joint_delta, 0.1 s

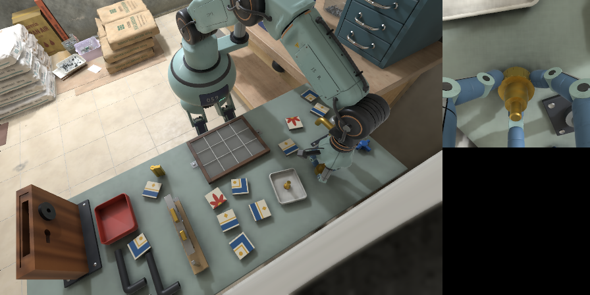R joints -12 45 64 -2 62 -117, 602 135 25, 0 0 -100, -65 76 0, 31, tips 0 -23 145, 20 13 145, -21 12 145. Torso joints 256. Base. Camera 757 -217 642, -51 15 -85, 41 91 -9

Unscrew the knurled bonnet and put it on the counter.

R500504502500493500485t500516492i479488488m522489489 B500500500
